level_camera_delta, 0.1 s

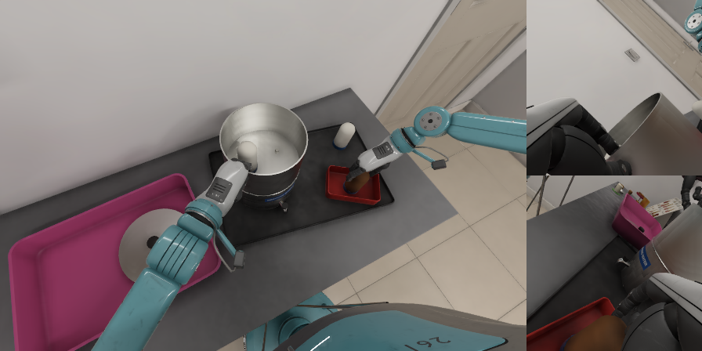R 300 615 306, 0 100 0, -97 0 -24, 37, tips 15 11 125, 15 83 126, 6 43 74. L -27 467 233, 23 79 56, -30 61 -73, 0, tips 16 -40 124, 17 -55 125, 7 -45 63. Base. Camera 707, 2 90 44, 100 -2 0

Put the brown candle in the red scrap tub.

R500489500500505500506t500496500i500504500m500500500 L500501500501500500500t502486495i504519492m500500500
